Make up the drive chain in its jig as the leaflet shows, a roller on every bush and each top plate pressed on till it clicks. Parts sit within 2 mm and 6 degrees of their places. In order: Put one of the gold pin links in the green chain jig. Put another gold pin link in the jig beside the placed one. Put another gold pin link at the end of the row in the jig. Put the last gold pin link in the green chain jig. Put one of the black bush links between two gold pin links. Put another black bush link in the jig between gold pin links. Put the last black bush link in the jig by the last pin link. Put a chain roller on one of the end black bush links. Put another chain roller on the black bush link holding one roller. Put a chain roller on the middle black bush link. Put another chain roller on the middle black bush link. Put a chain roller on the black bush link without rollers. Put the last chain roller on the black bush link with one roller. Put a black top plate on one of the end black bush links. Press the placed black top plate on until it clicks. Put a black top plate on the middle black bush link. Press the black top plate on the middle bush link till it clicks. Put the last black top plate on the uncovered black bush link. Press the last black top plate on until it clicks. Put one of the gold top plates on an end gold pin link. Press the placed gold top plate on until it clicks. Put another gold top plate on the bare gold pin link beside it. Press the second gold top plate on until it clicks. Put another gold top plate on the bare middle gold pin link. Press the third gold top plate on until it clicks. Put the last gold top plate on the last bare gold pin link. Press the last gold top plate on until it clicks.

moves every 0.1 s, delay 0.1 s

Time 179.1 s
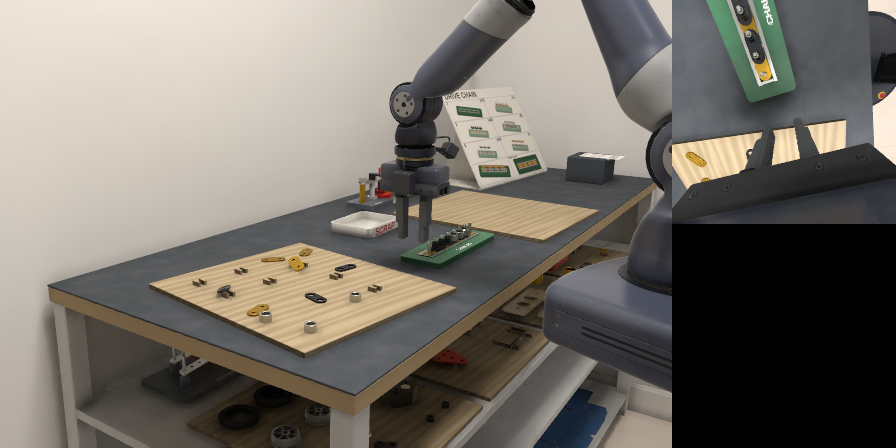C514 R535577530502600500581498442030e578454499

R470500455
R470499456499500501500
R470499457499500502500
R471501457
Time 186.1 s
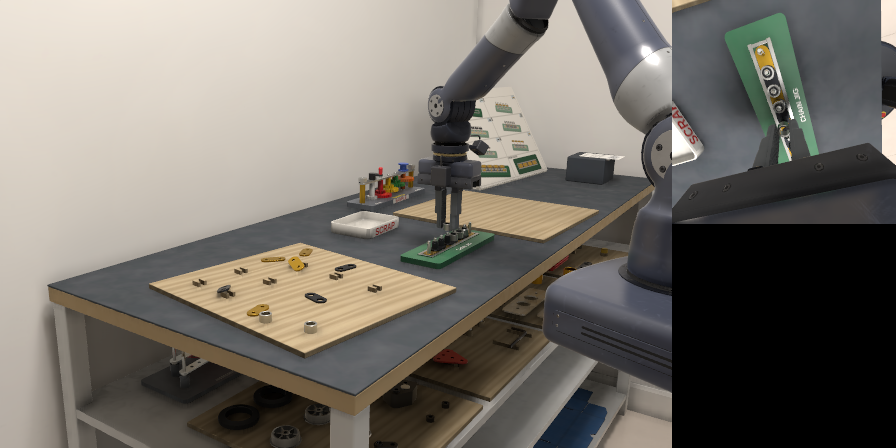C514 R556581564502600499581497442017e587461517

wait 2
R501501499
R501503499501500500500
R501505500
R501505500
R501505500
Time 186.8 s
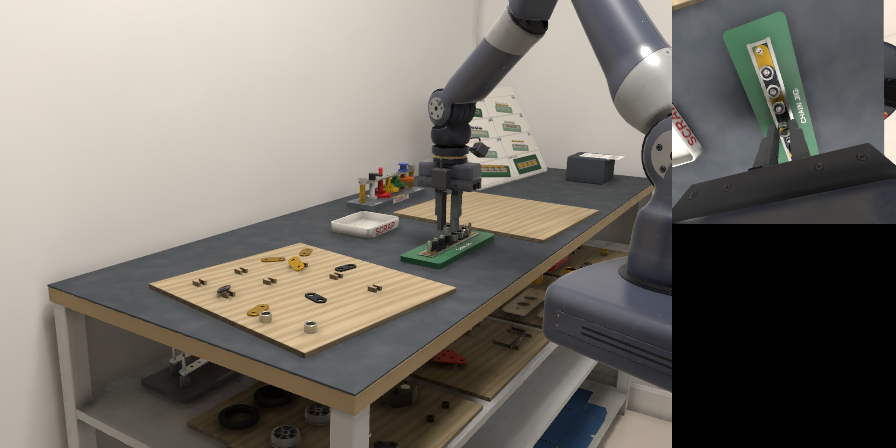C514 R556582564502600499581498442017e586461517

R501505499500500501500
R501505499
R501505499
R500505500
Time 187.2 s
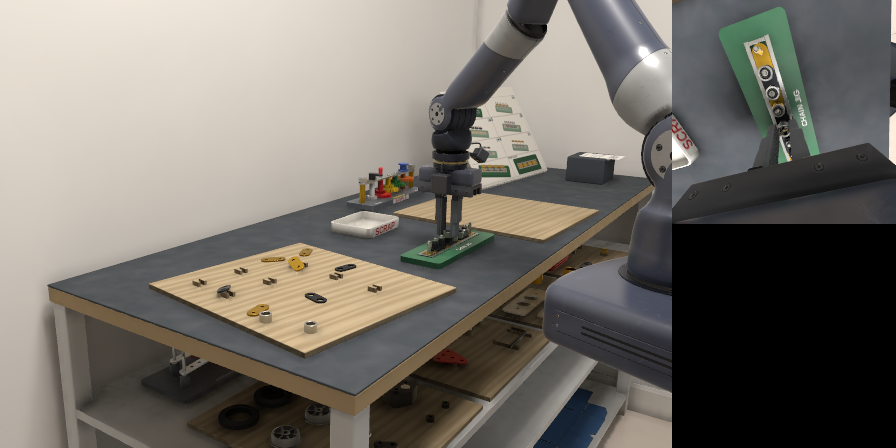C514 R556585564501600499581498442017e586463519

R500505500
R501504500
R501502499
hold
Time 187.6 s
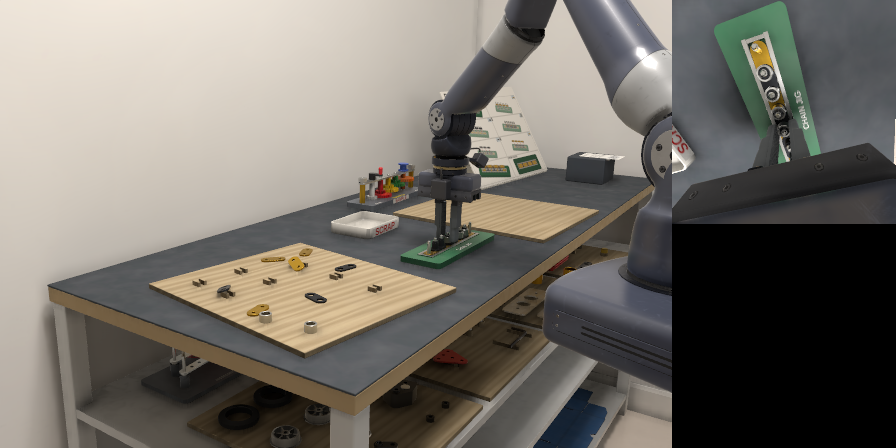C514 R556587564501600499581498442017e585464520

hold
hold
R501500500500500500510
R501500500500500500507
hold
